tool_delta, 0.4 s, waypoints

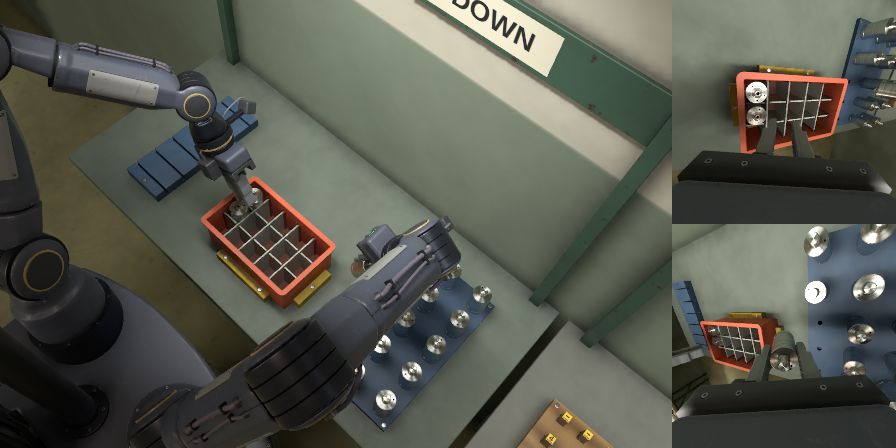R 85 980 465, -31 90 31, 65 44 -62, 35. L -145 996 616, 31 90 -30, 65 -43 -62, 21. Base. Camera 1138, 2 87 49, 100 -3 0

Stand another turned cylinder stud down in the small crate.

R485444511552500500490 L505533492447500500500 B500500500
